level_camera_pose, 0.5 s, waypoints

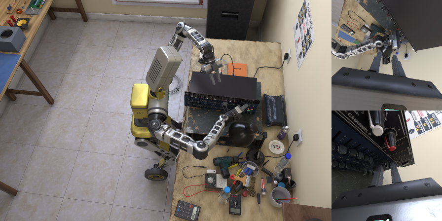R 415 1601 978, 76 23 60, 33 -94 -5, 21. L 215 1382 1030, 30 77 -56, 88 0 48, 29. Base. Camera 2587, -5 85 52, 100 6 0
R604900495576523560533406495021 L554845507530577444588500548029 B500500500

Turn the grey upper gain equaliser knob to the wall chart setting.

R604901495578481560472404505021
